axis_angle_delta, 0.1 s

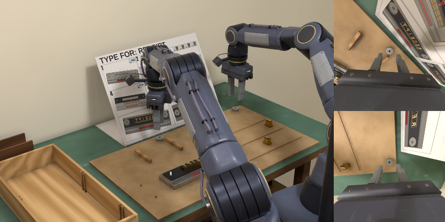R 636 -353 73, 0 0 -100, 100 0 0, 38. L 631 -9 74, 0 0 -100, 64 -76 0, 38. Base. Camera -537 820 803, 73 -53 -43, -60 -80 -2

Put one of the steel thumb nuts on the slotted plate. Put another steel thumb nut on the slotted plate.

right position: 0.0 -0.1 -1.2; rotation: -1.00 0.05 0.02 0.1
left position: -0.1 0.0 -1.1
base: 0.0 0.0 0.0
